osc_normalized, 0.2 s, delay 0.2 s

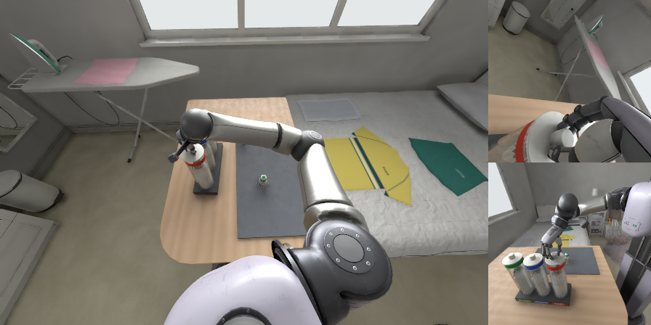R 494 26 291, 0 -1 -100, 92 39 -1, 19, tips 13 21 105, 20 52 106, 5 53 105, -8 35 52. Base. Head -21 57. Camera 116 -26 735, 50 -19 -84, -36 -93 0

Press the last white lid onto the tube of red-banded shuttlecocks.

[-0.002, 0.003, -0.019, -0.002, -0.007, 0.000, 0.89, 0.000, 0.000, 0.000, 0.000, 0.000, 0.000, 0.000, 0.000, 0.000, 0.000, 0.000, 0.000, 0.000, 0.000, 0.000, 0.000, 0.000]
